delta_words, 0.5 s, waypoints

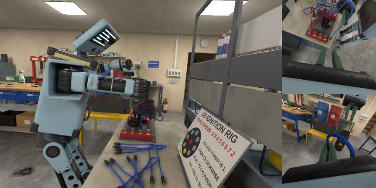R -161 179 1156, -20 18 96, 85 -45 26, 5. L -116 97 1355, 6 82 -57, -100 1 -10, 21. Base. Camera 455, 1 16 99, 100 -5 0

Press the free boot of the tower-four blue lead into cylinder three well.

R left 1 tipaway 0 close 5 L left 1 tipaway 0 B500500500
